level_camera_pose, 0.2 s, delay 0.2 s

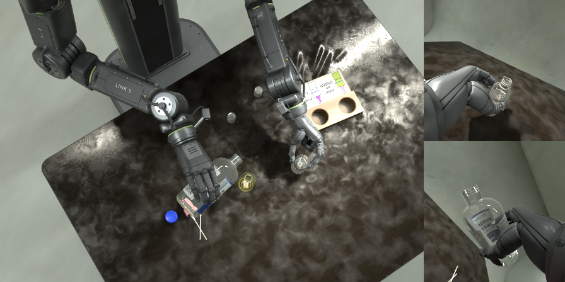R -9 1105 165, 17 68 -72, 43 -71 -56, 54, tips 15 6 105, 17 72 105, 3 74 105, -11 74 102, -24 70 92. L 225 1231 255, -23 50 -83, -96 0 27, 31, tips 12 -17 104, 20 -60 105, 6 -60 105, -8 -35 47, -18 -35 43. Base. Camera 1287, 0 97 24, 100 0 0
R498776291517568428543429444054t500500500i500500500m500500500r500500500l500500500 L556808314477550417404500527031t500500500i500500500m500500500r500500500l500500500 B500500500

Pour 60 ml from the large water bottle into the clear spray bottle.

R498776291517568428543429444040t501534493i499483498m500489499r501496500l500499500 L556808314477551417404500527016t501482496i499508498m499508498r499499500
